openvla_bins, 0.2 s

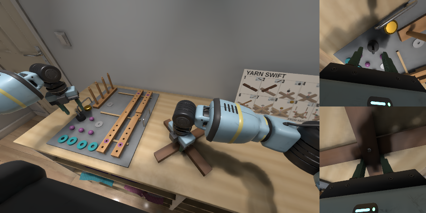R 85 177 495, 2 73 69, 50 59 -63, 40. L -454 18 572, 1 73 69, 86 -35 36, 56. Base. Head 14 43. Camera 488, 0 -73 -68

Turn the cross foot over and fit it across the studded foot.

128 133 132 128 128 128 2 128 128 128 128 128 128 129 128 128 128 128 128
